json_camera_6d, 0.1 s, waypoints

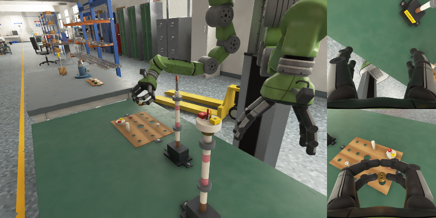R -119 -32 883, -37 83 -42, -88 -16 45, 0, tips 18 -9 130, 18 4 130, -18 17 130, -18 -17 131. L 250 68 433, -9 94 34, -96 -17 22, 126, tips 18 74 147, 18 -74 147, -18 -74 147, -18 74 147. Base. Camera 404, -4 -91 -41
{"right": {"position": [-0.119, -0.032, 0.883], "rotation": [-0.300, -0.537, -0.788, -0.881, -0.161, 0.445], "gripper": 0.000, "thumb": [0.018, -0.009, 0.130], "index": [0.018, 0.004, 0.130], "middle": [-0.018, 0.017, 0.130], "ring": [-0.018, -0.017, 0.131]}, "left": {"position": [0.250, 0.068, 0.433], "rotation": [-0.268, 0.305, -0.914, -0.959, -0.174, 0.223], "gripper": 0.126, "thumb": [0.018, 0.074, 0.147], "index": [0.018, -0.074, 0.147], "middle": [-0.018, -0.074, 0.147], "ring": [-0.018, 0.074, 0.147]}, "base": [0.000, 0.000, 0.000]}

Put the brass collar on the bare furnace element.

{"right": {"position": [-0.117, -0.058, 0.863], "rotation": [-0.304, -0.538, -0.786, -0.878, -0.163, 0.451], "gripper": 0.000, "thumb": [0.018, -0.007, 0.129], "index": [0.018, 0.002, 0.129], "middle": [-0.018, 0.014, 0.129], "ring": [-0.018, -0.014, 0.129]}, "left": {"position": [0.250, 0.068, 0.433], "rotation": [-0.268, 0.303, -0.914, -0.959, -0.175, 0.223], "gripper": 0.126, "thumb": [0.018, 0.074, 0.147], "index": [0.018, -0.074, 0.147], "middle": [-0.018, -0.074, 0.147], "ring": [-0.018, 0.074, 0.147]}, "base": [0.000, 0.000, 0.000]}
